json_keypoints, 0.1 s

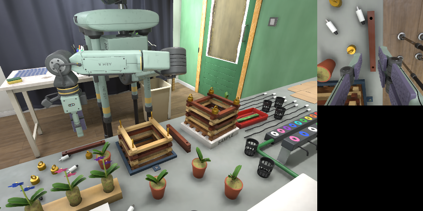R 486 -307 100, 0 1 -100, -100 7 0, 28. Base. Camera 1097 -297 471, -79 41 -46, 47 88 -1
{"arm": {"points": [486.5, -307.7, 219.7, 510.3, -308.3, 99.6, 462.1, -304.9, 99.8]}, "base": [0.0, 0.0, 0.000]}

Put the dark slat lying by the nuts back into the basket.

{"arm": {"points": [481.8, -318.9, 188.7, 505.9, -319.4, 68.7, 457.6, -319.0, 68.7]}, "base": [0.1, 0.0, 0.000]}
